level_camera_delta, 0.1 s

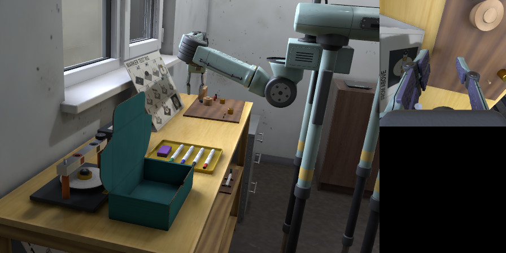R 55 424 1821, 0 100 -1, 100 0 9, 45. Base. Camera 521, 2 32 95, 100 -7 0

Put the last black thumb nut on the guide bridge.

R521508552501496501500 B500500500
